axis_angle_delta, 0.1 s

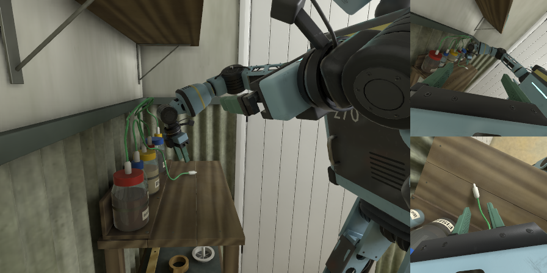R 495 -480 92, -30 -19 -93, -54 84 0, 38. L 410 144 398, 18 -98 -7, -88 -19 43, 110. Base. Camera 548 502 399, -15 -97 -21, -99 15 0

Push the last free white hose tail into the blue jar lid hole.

right position: -0.2 -0.8 -1.5; rotation: -0.39 0.85 0.35 2.9
left position: 0.0 0.0 0.0
base: 0.0 0.0 0.0
